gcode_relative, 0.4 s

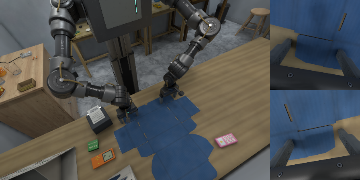R 431 -177 14, 1 3 -100, 1 -100 -3, 99. L 429 118 14, 0 -3 -100, 1 -100 3, 100. Base. Camera 849 -246 762, -62 20 -76, 43 89 -11

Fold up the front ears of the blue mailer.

T1 G91 G1 X-1.2 Y9.6 Z2.9 A0.0 B0.0 C0.0 S99.0
T2 G91 G1 X-1.0 Y-10.1 Z3.3 A0.0 B0.0 C0.0 S100.0
